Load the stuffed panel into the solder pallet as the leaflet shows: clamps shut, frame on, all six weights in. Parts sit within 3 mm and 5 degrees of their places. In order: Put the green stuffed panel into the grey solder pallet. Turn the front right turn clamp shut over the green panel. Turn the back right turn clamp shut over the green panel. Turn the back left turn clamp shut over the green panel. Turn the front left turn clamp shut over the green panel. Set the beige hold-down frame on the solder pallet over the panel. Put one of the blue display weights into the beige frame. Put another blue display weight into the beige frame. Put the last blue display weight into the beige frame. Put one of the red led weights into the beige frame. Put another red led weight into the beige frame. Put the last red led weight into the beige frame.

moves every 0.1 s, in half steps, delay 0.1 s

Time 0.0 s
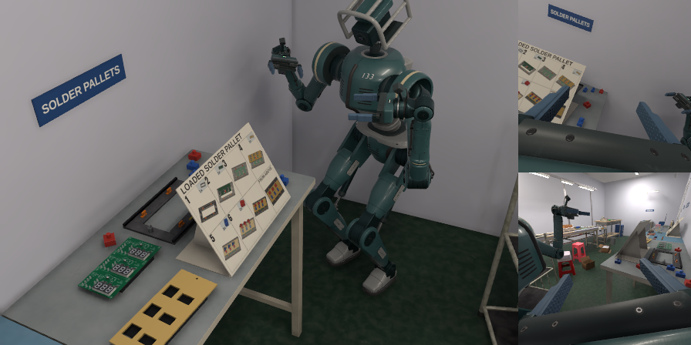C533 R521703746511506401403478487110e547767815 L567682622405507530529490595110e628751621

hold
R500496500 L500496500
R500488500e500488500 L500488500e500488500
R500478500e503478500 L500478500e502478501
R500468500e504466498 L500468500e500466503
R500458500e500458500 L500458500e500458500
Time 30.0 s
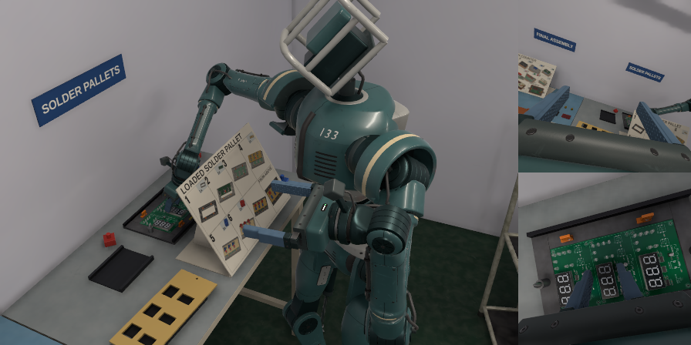C533 R417753593462590521547499588040e465662638 L496633427409507541540490591110e556702419

R530474515489558487500
R539480522489560489500
R545486523489560489500
R545490523487560489500
R545496523485560492500
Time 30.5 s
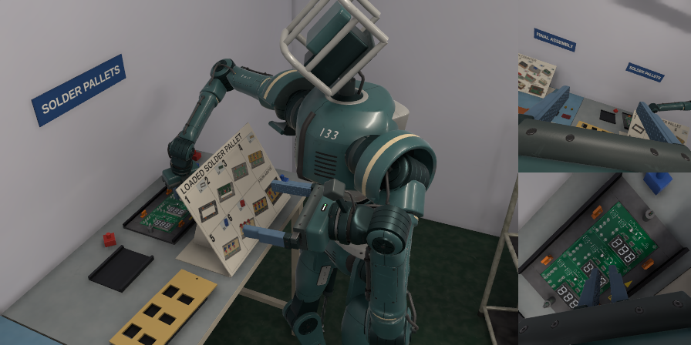C533 R425746597483595525583500556016e469659641 L496633427409507541540490591110e556702419

R545502523483560496500
R545506521484558498500
R542510520484558498500
R538516518484558500500
R530520517484556502500
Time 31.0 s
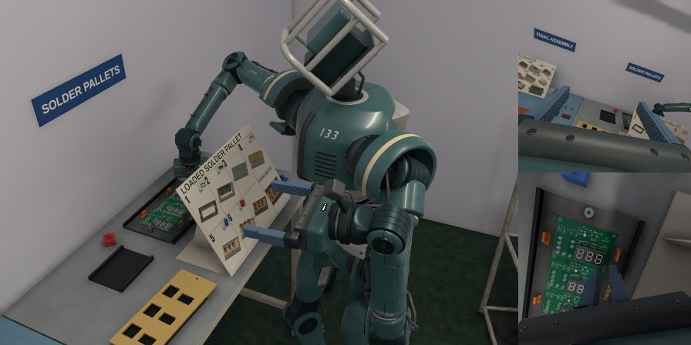C533 R438746603500599514600500499016e478656648 L496633427409507541540490591110e556702419

R521522512486550502500
R513522507488542501500e517500510
R506520501492530503500e509502505
R502512500496518502500e502502502
R500506500498510502500e500500500
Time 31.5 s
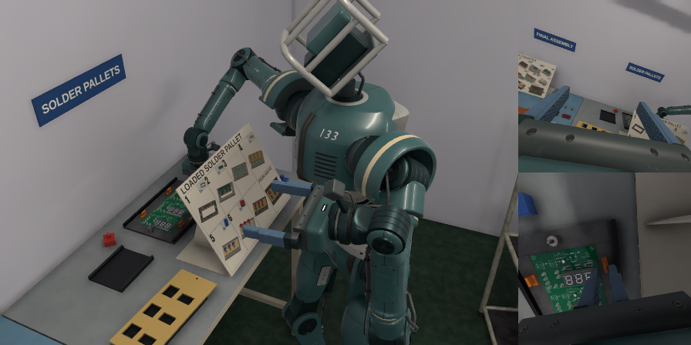C533 R443752606501600502592500460016e484654650 L496633427409507541540490591110e556702419

hold
hold
R500502500
R500508500500498498500
R502516500500496498500
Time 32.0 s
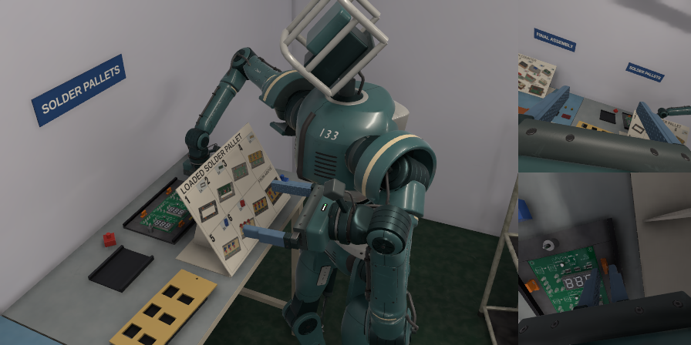C533 R443753606500600501589501454016e484654651 L496633427409507541540490591110e556702419

R502518500
R500514500500500500484
R500508500
hold
hold
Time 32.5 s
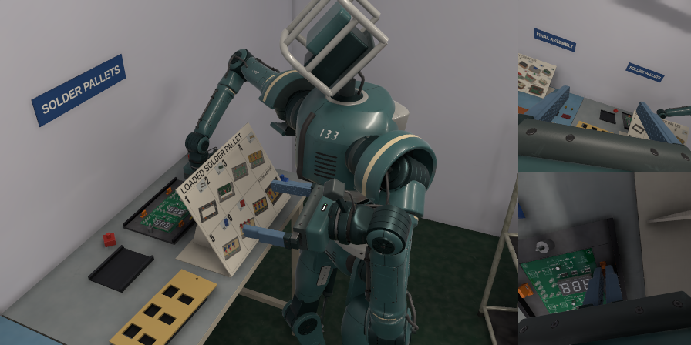C533 R444757606501600501589500455005e482655649 L496633427409507541540490591110e556702419

R500500500500494500500
R498500500500472500500
R498500500500444500500
R498500500498416500500
R496500500498396500500
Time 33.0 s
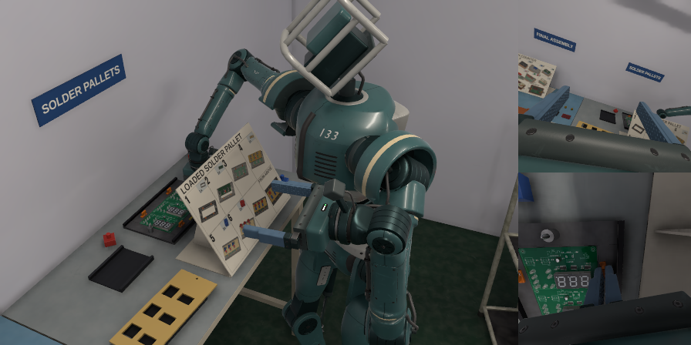C533 R443757606501600501598500480005e482655649 L496633427409507541540490591110e556702419

R496500500498386500500
R496500498498384502500
R498500498498390502500
R498500498498400500500
R498500498498418500500
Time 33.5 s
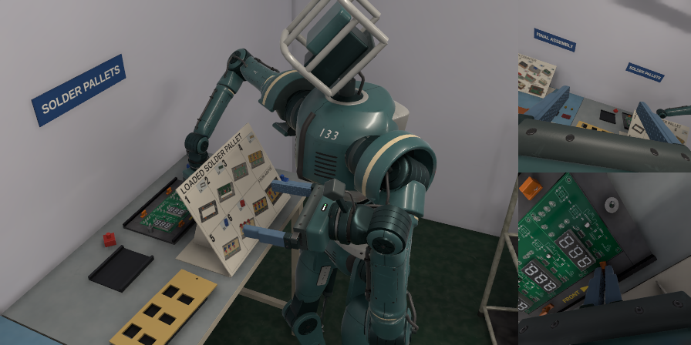C533 R443757606500600501571499571005e481655649 L496633427409507541540490591110e556702419

R498500498500442500500
R498500498500468500500
hold
hold
R500500500500496500510
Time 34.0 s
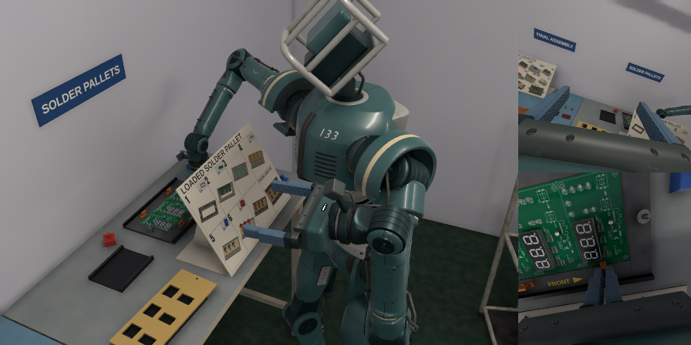C533 R443757606500600502543498590005e481655649 L496633428409507541540490591110e556702419

hold
hold
hold
R500498500
R500484500500502500500
R500472500500510500500
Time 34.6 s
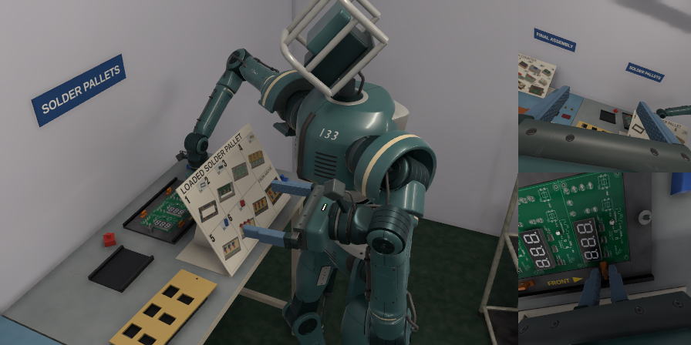C533 R443756606500600502541498591015e481655649 L496633427409507541540490591110e556702419

R496474502500540500500
R492482503500570500500
R489488505500586500500
R485490506500590500500
R483494508500590500500
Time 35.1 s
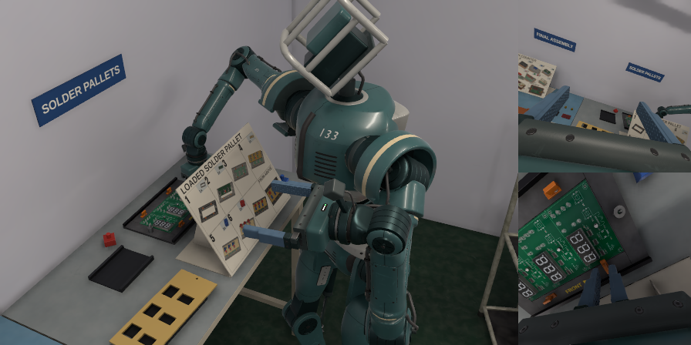C533 R442751606500600501570499571015e483653650 L496633427409507541540490591110e556702419

R479496510500590500500
R477496511500590500500
R477496511500590500500
R477496511500590498500
R475496511500590498500
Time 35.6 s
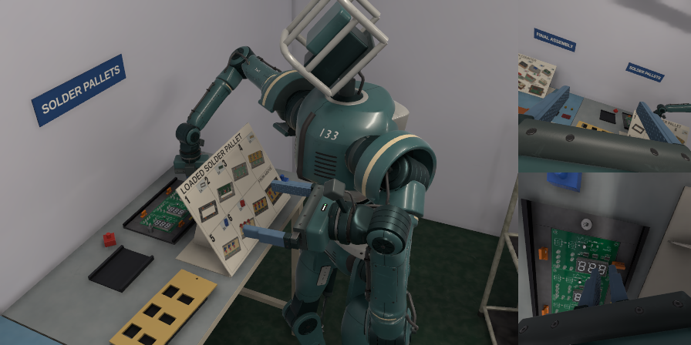C533 R436749609500600501599500487015e482653650 L496633427409507541540490591110e556702419

R473498511502592500500
R473498513502592500500
R473498513500590500500
R475498511500590500500
R475500511500590500500
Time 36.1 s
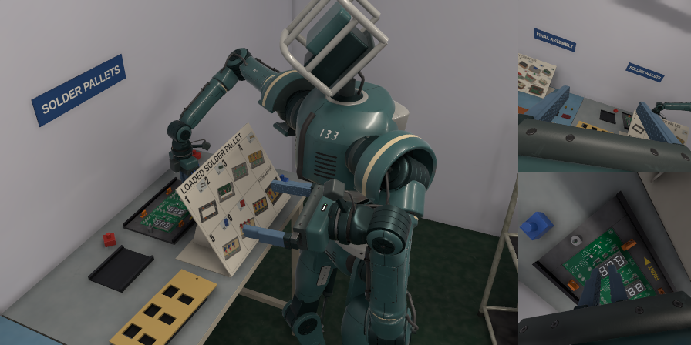C533 R429749612501600501557500418015e480654649 L496633427409507541540490591110e556702419

R473502511500590500500
R473502513500590500500
R475500513500590500500
R475502513500590500500
R473502511502590500500
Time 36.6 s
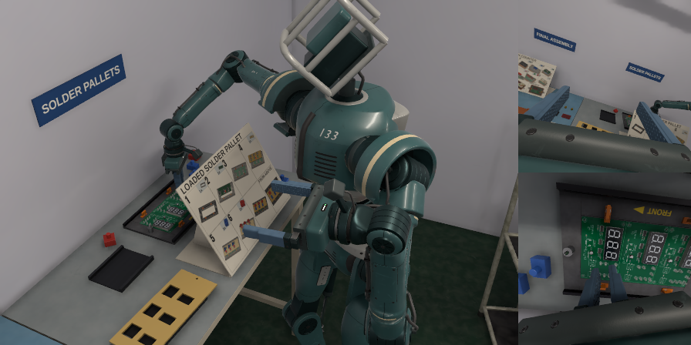C533 R422749615500600500478500402015e478655647 L496633427409507541540490591110e556702419

R475502511502590500500
R475504511500592500500
R477504511500592500500
R477504511500590500500
R481506510500590500500
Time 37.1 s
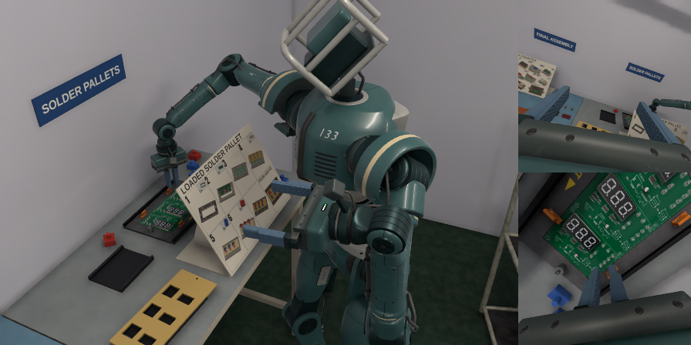C533 R415749618500600501413501451015e474657645 L496633427409507541540490591110e556702419

R483508508500590500500
R485508506500582500500
R489508505500572500500
R494508503500556500500
R496506502500542500500
